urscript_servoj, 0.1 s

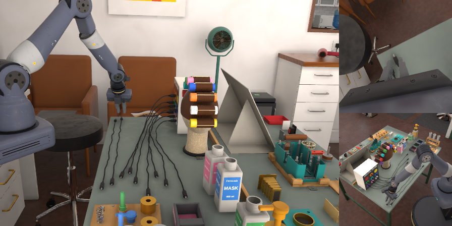R joints 4 54 87 34 24 -66, 598 13 51, 33 20 -92, 53 -85 0, 19. Torso joints 524. Base. Camera -439 -1042 545, 76 56 -32, 60 -80 4
servoj([0.0705, 0.9426, 1.5192, 0.6004, 0.4148, -1.1528])
rq_move(211)
set_torso([0.524])
set_base([0.000, 0.000, 0.0000])

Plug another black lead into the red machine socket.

servoj([0.0909, 1.0015, 1.4814, 0.6690, 0.4541, -1.3596])
